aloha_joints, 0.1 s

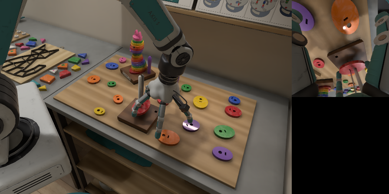R joints 6 23 119 12 44 -141, 493 -5 63, -8 15 -98, -58 80 17, 158, tips 0 -118 127, 110 -36 131, 53 65 145, -45 53 147, -110 -36 131. Torso joints 677. Base. Camera 157 -409 570, 44 62 -65, 83 -56 3
[0.100, 0.395, 2.077, 0.213, 0.772, -2.458, 1.00, 0.000, -0.118, 0.127, 0.110, -0.036, 0.131, 0.053, 0.065, 0.145, -0.045, 0.053, 0.147, -0.110, -0.036, 0.131, 0.677, 0.000, 0.000, 0.000]

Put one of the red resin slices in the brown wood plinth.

[0.101, 0.431, 2.082, 0.222, 0.730, -2.472, 0.95, 0.000, -0.118, 0.127, 0.111, -0.036, 0.129, 0.033, 0.058, 0.149, -0.024, 0.051, 0.147, -0.111, -0.036, 0.129, 0.677, 0.000, 0.000, 0.000]
